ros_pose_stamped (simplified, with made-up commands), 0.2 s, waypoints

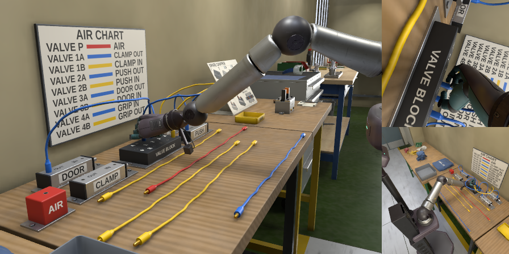R 834 171 57, 71 -56 -43, 62 78 0, 15, tips 17 26 107, 17 68 108, 6 44 74, -10 41 66, -21 39 62. Base. Camera 167 1091 366, 45 -86 -24, -89 -46 -2
pose: {position: {x: 0.8343, y: 0.1709, z: 0.0566}, orientation: {x: 0.280, y: 0.798, z: -0.174, w: 0.504}}
gripper: {position: 0.0148}
thumb: {thumb_x: 0.0171, thumb_y: 0.0260, thumb_z: 0.1066}
index: {index_x: 0.0174, index_y: 0.0678, index_z: 0.1077}
middle: {middle_x: 0.0064, middle_y: 0.0437, middle_z: 0.0742}
ring: {ring_x: -0.0102, ring_y: 0.0405, ring_z: 0.0665}
little: {little_x: -0.0209, little_y: 0.0391, little_z: 0.0620}
base: {forward: 0.0000, left: 0.0000, turn_left: 0.000}

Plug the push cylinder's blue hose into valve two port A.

pose: {position: {x: 0.8182, y: 0.1829, z: 0.0690}, orientation: {x: 0.278, y: 0.798, z: -0.169, w: 0.507}}
gripper: {position: 0.0145}
thumb: {thumb_x: 0.0170, thumb_y: 0.0261, thumb_z: 0.1066}
index: {index_x: 0.0174, index_y: 0.0680, index_z: 0.1078}
middle: {middle_x: 0.0063, middle_y: 0.0439, middle_z: 0.0747}
ring: {ring_x: -0.0102, ring_y: 0.0406, ring_z: 0.0658}
little: {little_x: -0.0211, little_y: 0.0393, little_z: 0.0620}
base: {forward: 0.0003, left: 0.0001, turn_left: 0.000}
